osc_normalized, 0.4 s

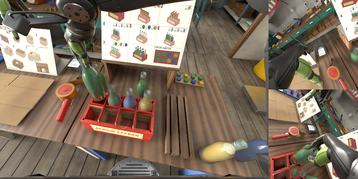R 412 171 354, 0 0 -100, 79 61 0, 18, tips 15 30 124, 24 64 126, 7 63 125, -10 43 56, -22 41 50. L 522 389 416, 0 0 -100, -100 -1 0, 96, tips 15 12 123, 21 -106 124, 4 -106 125, -13 -107 122, -28 -104 102. Base. Head 0 52. Camera 99 4 600, 62 0 -79, 0 -100 0

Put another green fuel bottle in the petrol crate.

[0.004, 0.005, -0.050, 0.000, 0.000, 0.000, 0.93, 0.000, 0.000, 0.000, 0.000, 0.000, 0.000, 0.000, 0.000, 0.000, 0.000, 0.000, 0.000, 0.000, 0.000, 0.000, 0.000, 0.000, 0.000, 0.000, 0.000, 0.000, -1.00, 0.000, 0.000, 0.000, 0.000, 0.000, 0.000, 0.000, 0.000, 0.000, 0.000, 0.000, 0.000, 0.000, 0.000, 0.000, 0.000, 0.000, 0.000, 0.000, 0.000]
